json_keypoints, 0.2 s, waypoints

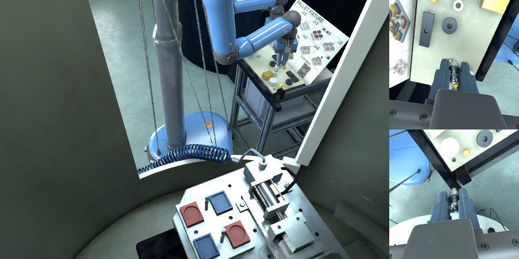R 410 -23 339, 2 1 -100, 100 6 2, 16. L 397 202 316, 1 -2 -100, -86 -50 0, 16. Base. Camera 53 -1187 1252, -3 63 -78, 100 4 0
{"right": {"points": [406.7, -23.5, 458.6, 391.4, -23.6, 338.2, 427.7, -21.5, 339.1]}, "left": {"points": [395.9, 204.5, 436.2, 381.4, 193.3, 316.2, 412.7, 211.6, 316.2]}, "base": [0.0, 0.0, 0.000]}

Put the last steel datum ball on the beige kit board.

{"right": {"points": [432.7, 16.3, 443.3, 420.7, 14.7, 323.1, 448.0, 20.6, 323.6]}, "left": {"points": [408.9, 224.4, 423.2, 396.5, 218.2, 303.2, 421.3, 230.4, 303.2]}, "base": [-0.1, 0.1, 0.000]}
